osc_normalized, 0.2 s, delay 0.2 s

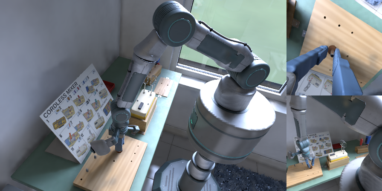R 490 233 839, -1 1 -100, -4 100 1, 19. Base. Camera 351 767 1661, 8 -75 -66, -97 -20 10

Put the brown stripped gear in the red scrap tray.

[0.000, 0.000, 0.000, 0.000, 0.000, 0.000, 0.83, 0.000, 0.000, 0.000]
